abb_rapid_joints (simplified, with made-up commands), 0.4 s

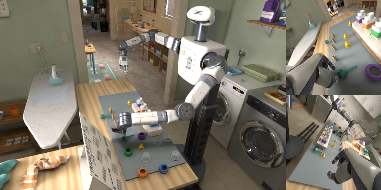R joints 101 82 -112 98 126 -65 -75, 449 -386 228, 0 0 -100, 18 98 0, 16, tips 15 25 124, 15 69 126, 7 44 74, -10 40 66, -21 39 59. L joints 50 20 -36 50 76 -79 -63, 629 161 70, -15 -4 -99, -28 96 0, 10, tips 15 -29 124, 15 -64 125, 6 -44 75, -10 -40 66, -22 -39 59. Torso joints 830. Base. Camera 850 1027 866, -32 -80 -50, -94 35 4
T_ROB_R: MoveAbsJ [100.7,81.5,-111.9,98.0,126.2,-65.2,-74.9], v10, fine, tool0;
T_ROB_R: g_MoveTo 15.7;
T_ROB_R: Set_thumb [14.6,25.4,124.3];
T_ROB_R: Set_index [14.7,68.6,125.8];
T_ROB_R: Set_middle [6.6,43.5,73.7];
T_ROB_R: Set_ring [-10.0,40.0,65.7];
T_ROB_R: Set_little [-21.2,38.7,59.3];
T_ROB_L: MoveAbsJ [49.7,19.6,-36.2,49.7,75.5,-78.8,-63.1], v10, fine, tool0;
T_ROB_L: g_MoveTo 10.4;
T_ROB_L: Set_thumb [15.0,-28.6,124.4];
T_ROB_L: Set_index [15.3,-64.3,125.2];
T_ROB_L: Set_middle [6.3,-43.6,74.7];
T_ROB_L: Set_ring [-9.9,-40.0,66.1];
T_ROB_L: Set_little [-21.5,-38.9,59.4];
Set_torso [830.2];
Set_base [0.0,0.0,0.0];

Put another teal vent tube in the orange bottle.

T_ROB_R: MoveAbsJ [100.8,81.6,-111.9,98.1,126.0,-65.2,-74.8], v10, fine, tool0;
T_ROB_R: g_MoveTo 15.1;
T_ROB_R: Set_thumb [14.7,25.1,124.4];
T_ROB_R: Set_index [14.5,68.4,125.8];
T_ROB_R: Set_middle [6.5,43.7,73.9];
T_ROB_R: Set_ring [-10.0,40.0,65.8];
T_ROB_R: Set_little [-20.9,38.8,59.3];
T_ROB_L: MoveAbsJ [49.1,17.6,-36.2,44.1,75.2,-76.2,-67.6], v100, fine, tool0;
T_ROB_L: g_MoveTo 10.3;
T_ROB_L: Set_thumb [15.2,-29.2,124.4];
T_ROB_L: Set_index [14.9,-64.6,125.5];
T_ROB_L: Set_middle [6.2,-43.5,74.6];
T_ROB_L: Set_ring [-10.2,-40.1,66.6];
T_ROB_L: Set_little [-20.8,-38.9,59.4];
